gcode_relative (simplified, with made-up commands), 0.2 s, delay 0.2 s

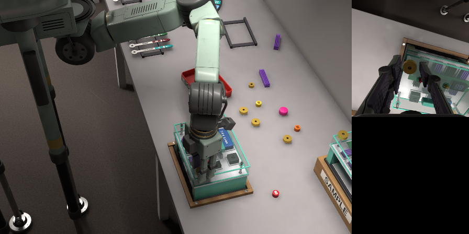R 449 -460 127, 0 0 -100, -25 97 0, 33. Base. Camera 164 -1179 1135, 20 65 -73, 96 -29 0

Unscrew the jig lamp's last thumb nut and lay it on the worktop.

G91 G1 X0.5 Y-0.1 Z0.3 A0.0 B0.0 C-22.8 S33.4
